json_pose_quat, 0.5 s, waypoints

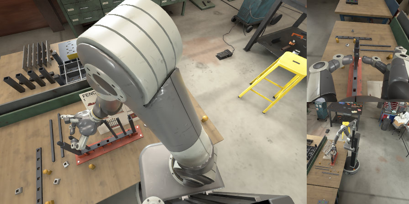R 268 478 262, -18 78 -60, 97 24 2, 23, tips 0 -25 157, 30 109 169, 0 21 160, -30 106 170. Base. Head -10 58. Camera 8 145 888, 52 -9 -85, -17 -98 0
{"arm": {"position": [0.268, 0.478, 0.262], "rotation": [0.347, -0.549, -0.706, -0.282], "gripper": 0.023, "thumb": [0.000, -0.025, 0.157], "index": [0.030, 0.109, 0.169], "middle": [0.000, 0.021, 0.160], "ring": [-0.030, 0.106, 0.170]}, "base": [0.000, 0.000, 0.000], "head": [-0.176, 1.014]}

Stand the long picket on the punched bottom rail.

{"arm": {"position": [0.274, 0.453, 0.358], "gripper": 0.024, "thumb": [0.000, -0.024, 0.158], "index": [0.030, 0.124, 0.157], "middle": [0.000, 0.023, 0.160], "ring": [-0.030, 0.124, 0.157]}}
